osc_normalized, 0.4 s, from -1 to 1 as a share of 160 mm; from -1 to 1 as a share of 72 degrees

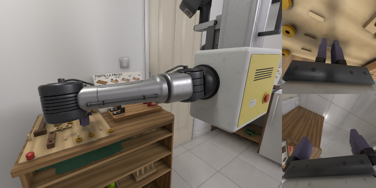R 388 -384 268, 0 0 -100, -82 -57 0, 94. L 442 539 46, 0 0 -100, 96 27 0, 15. Base. Camera -252 590 367, 83 -49 -26, -51 -86 -2

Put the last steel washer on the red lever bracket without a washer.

[0.000, 0.000, 0.000, 0.000, 0.000, 0.000, -1.00, 0.043, -0.586, 0.198, 0.000, 0.000, 0.000, 0.85, 0.000, 0.000, 0.000]
